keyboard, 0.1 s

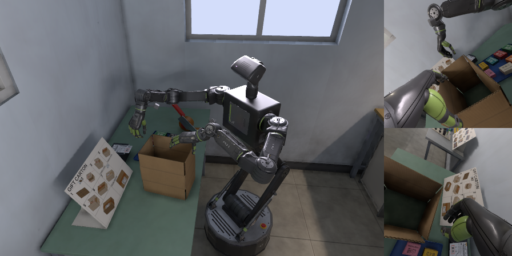R -293 864 1202, 12 97 19, -52 22 -82, 16, tips 15 31 125, 21 62 126, 4 62 125, -12 63 122, -28 65 109. L -59 857 1063, -29 95 9, 91 30 -28, 96, tips 15 12 123, 21 -106 124, 4 -107 125, -13 -106 121, -29 -105 102. Base. Camera 1177, -1 57 82, 100 1 0

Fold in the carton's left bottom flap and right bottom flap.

R> d4 f12 s1 e1 L> a3 f10 w1 e1 j1
